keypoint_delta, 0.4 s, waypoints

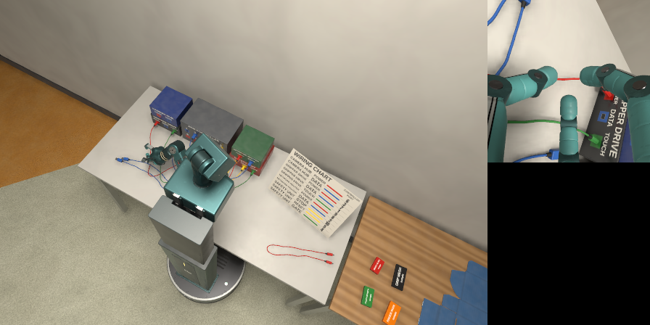R -393 1535 862, -63 56 55, 33 -44 83, 27, tips 0 -22 153, 19 11 152, -19 11 153. Base. Camera 2449, 7 88 47, 100 -8 0

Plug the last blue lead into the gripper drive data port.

R444556538478504400435502415i500500500m500500500 B500500500
